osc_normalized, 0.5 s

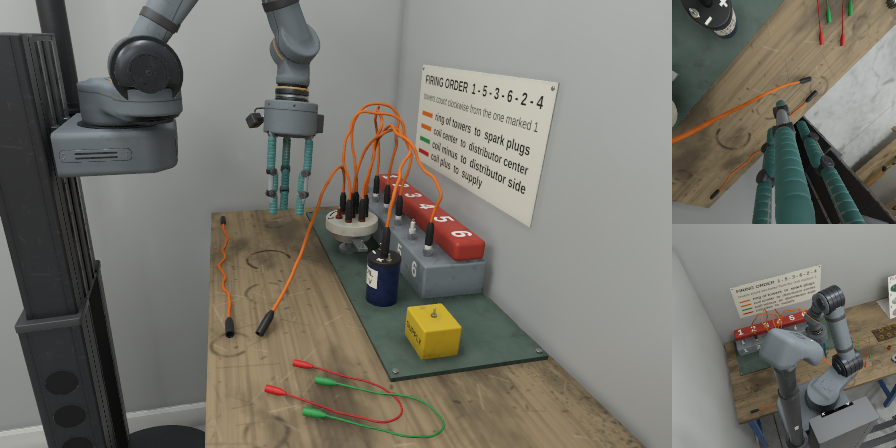R 351 -148 211, -10 -15 -98, -9 -98 16, 43. Base. Camera 174 -991 515, 29 88 -37, 95 -31 3

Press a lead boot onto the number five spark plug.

[-0.256, -0.454, -0.396, 0.022, 0.210, 0.453, 0.32, 0.000, 0.000, 0.000]
